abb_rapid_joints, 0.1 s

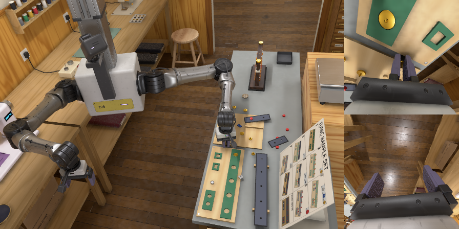R joints 98 21 -87 83 97 -97 62, 576 -71 237, 0 0 -100, 0 -100 0, 94. L joints 106 112 -120 120 77 -79 14, 250 565 27, 0 0 -100, 7 -100 0, 10. Torso joints 235. Base. Camera 1348 426 1243, -74 -8 -66, 1 99 -12
T_ROB_R: MoveAbsJ [98.4,21.3,-87.2,82.6,97.0,-96.8,61.9], vmax, fine, tool0;
T_ROB_R: g_MoveTo 94.0;
T_ROB_L: MoveAbsJ [105.6,112.3,-120.2,119.6,77.2,-79.4,14.2], vmax, fine, tool0;
T_ROB_L: g_MoveTo 10.1;
Set_torso [235.3];
Set_base [0.0,0.0,0.0];

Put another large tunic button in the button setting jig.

T_ROB_L: MoveAbsJ [105.4,112.1,-120.3,119.8,76.7,-79.3,14.6], vmax, fine, tool0;
T_ROB_L: g_MoveTo 0.1;
